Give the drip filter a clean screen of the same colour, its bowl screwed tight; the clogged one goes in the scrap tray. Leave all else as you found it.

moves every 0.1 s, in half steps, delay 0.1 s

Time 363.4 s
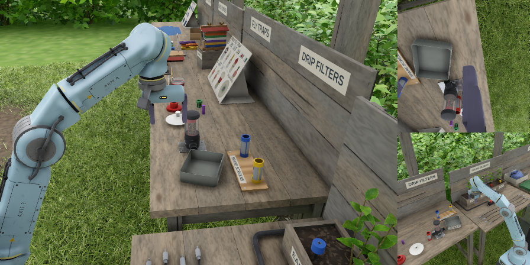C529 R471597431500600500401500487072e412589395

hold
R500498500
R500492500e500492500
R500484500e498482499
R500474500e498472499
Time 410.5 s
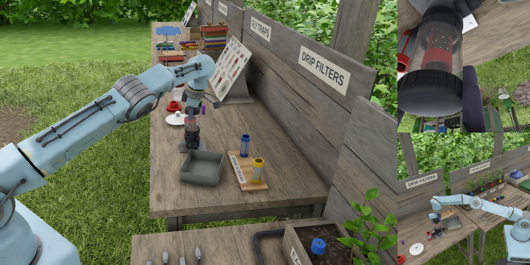C529 R491634509480598503484500401056e455584440

R500500500500500500500
hold
R500496500500502500500
R500490500500504500500
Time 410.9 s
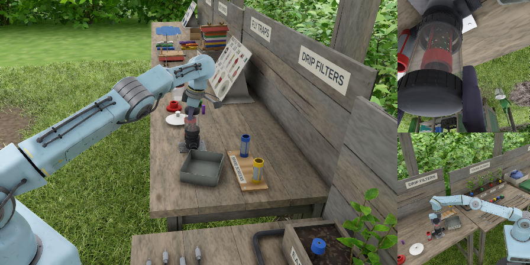C529 R491634509480598503484500401056e455584440

R498476501500512500500
R494456502500524500500
R490434503502538499500
R487420506502552499500
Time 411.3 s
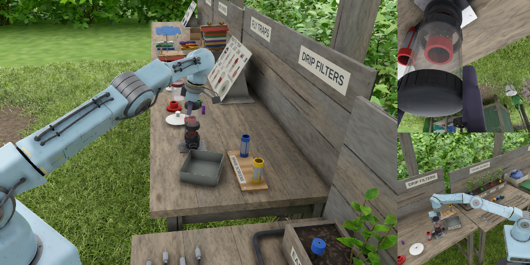C529 R490627509481598506471500404056e455580439

R484424500500556500500
R476446488500548500500
R472474472500536500500
R467504461501520502500
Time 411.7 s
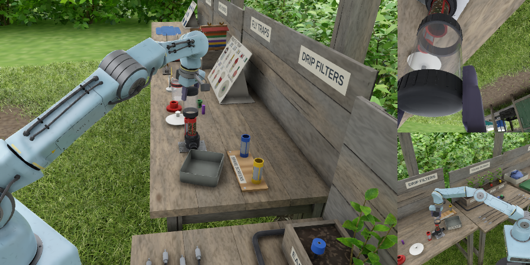C529 R486613508485598513438501422056e453565433

R463524456501508502500
R458538445500504500500
R454548436
R451556432
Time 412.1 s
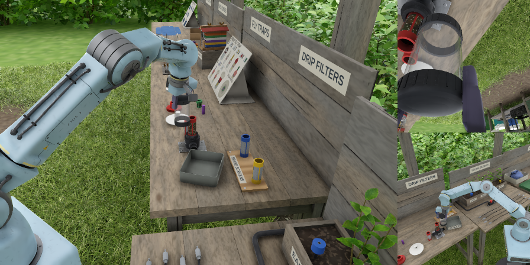C529 R478619497485598514432500427056e453550419

R451560432
R455568442e507482463
R467576455
R482580472
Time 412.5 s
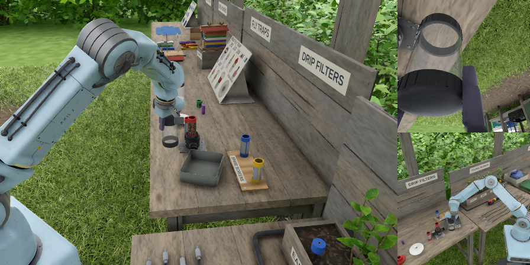C529 R467633484485598514432501427056e453543409

R491578488
R497568497
R500550500
R500530500
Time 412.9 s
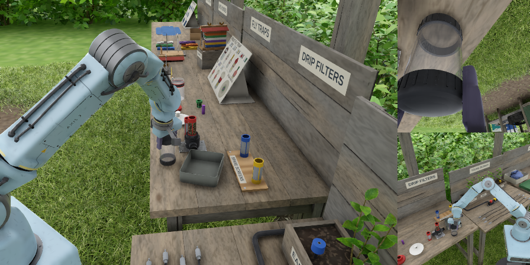C529 R466649481485598514432500427056e457548411

R500516500
R502508499500500500516
R499508498
hold
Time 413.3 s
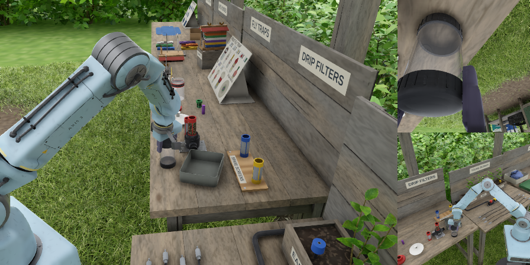C529 R466652481485598514432500427064e458550412

hold
R500498500
hold
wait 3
R498496499
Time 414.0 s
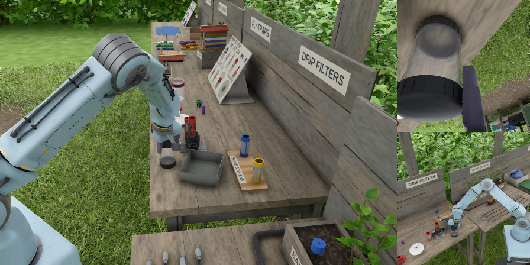C529 R466652481485598514432500427072e458550412

R497488495
R494470493
R495454495
R503440505501502502500
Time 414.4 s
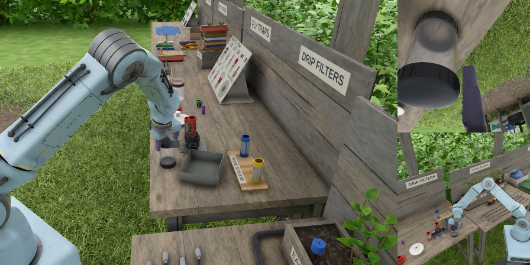C529 R465648480485598514432500426072e457548411

R514436521503502503495
R528446544506504507500
R542462565508508508490
R556476584511510511500
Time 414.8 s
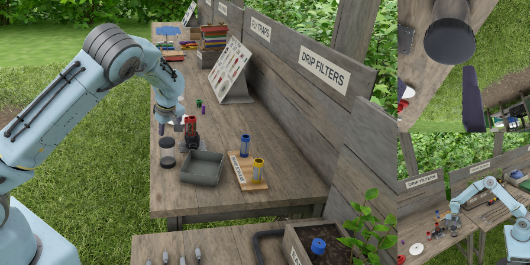C529 R469635487482597518430500429065e456545409

R560484594514510513496
R561492589513510511500
R555498581511510510500
R542516563508508508500
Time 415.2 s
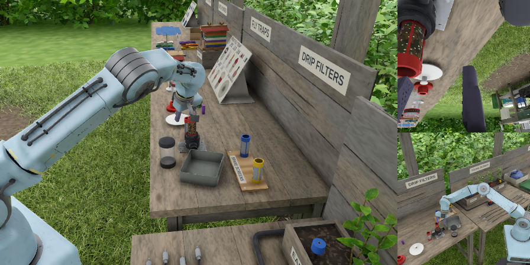C529 R482632506476593528425500434058e461560419

R528536544508506506500
R516546523
R506548507502502499497
R500536500500500500497
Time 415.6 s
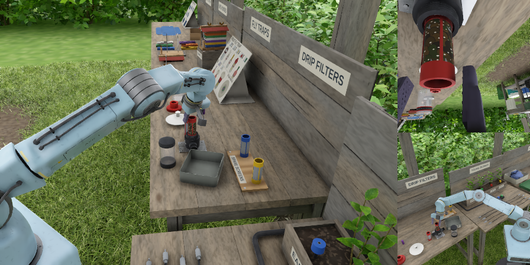C529 R488640514473591533423500437058e463574427

R500520500500500500500
R500508500
hold
hold
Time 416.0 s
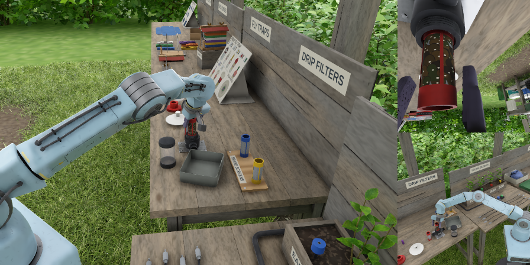C529 R487644514473591533423500437055e464577427

hold
R503496503500500500491
R506492507500500500485
R506494507
R505498505
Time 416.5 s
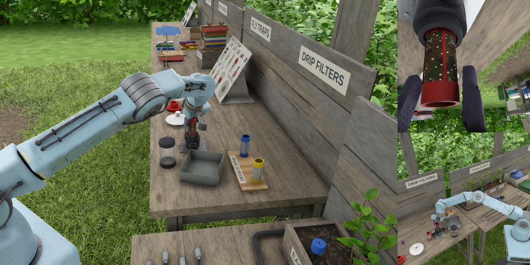C529 R488643515473591533423500437041e464577428

hold
hold
R500500500500500500460
hold
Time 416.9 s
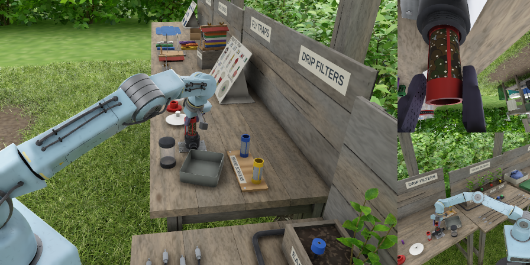C529 R489643515473591533423500437040e463578429

hold
hold
hold
R500494500
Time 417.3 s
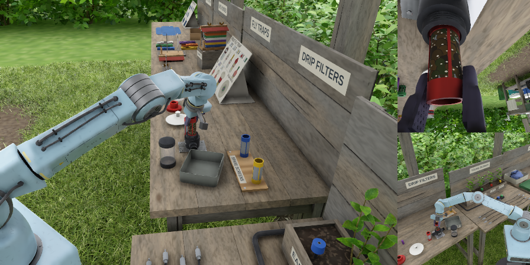C529 R489643515473591533423500437032e463578429

R500488500
R500476500
R501468498
R503468487500504500500
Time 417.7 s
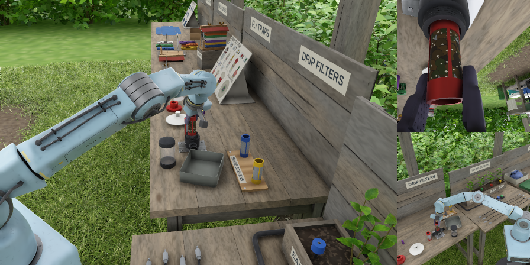C529 R489640515473591533423500437032e463577429

R507474473500508500500
R513486455500514500500
R518498437500520500500
R523508423500522500500
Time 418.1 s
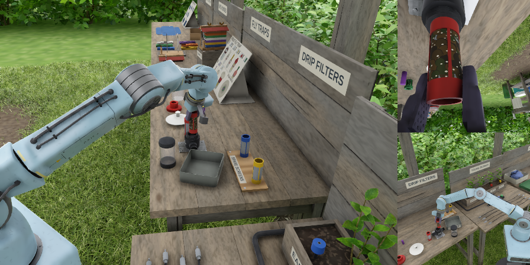C529 R490635510476591534419500442032e464569423

R523514417500524500500e521458424
R523516417500526500500
R523516417500526500500
R522514426500522500500
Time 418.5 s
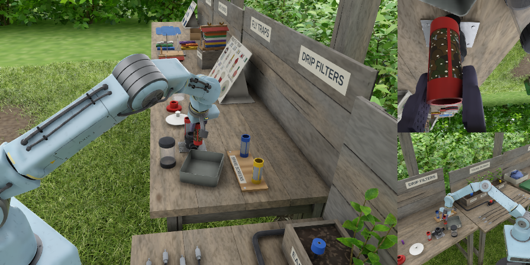C529 R495637492483591539409500458032e468559406

R520512437500518500500
R515508455500514500500
R507506473500508500500
R503504489498504501500
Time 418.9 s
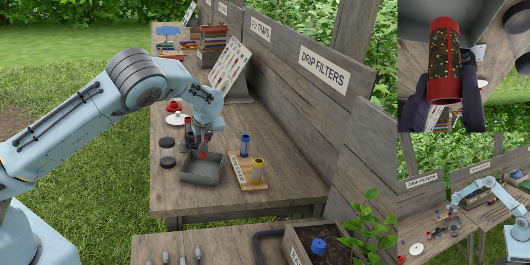C529 R500640477489590541404500472032e469554395

hold
R500498500
hold
R500502500
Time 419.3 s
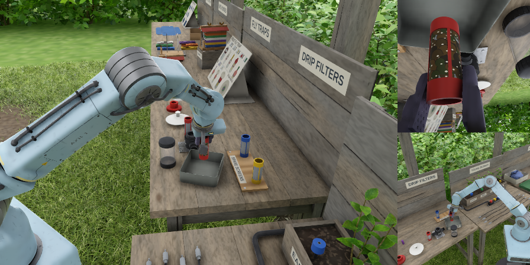C529 R500640477489591541404500473032e469553395

R500510500
R500522500
R500542500
R500554500
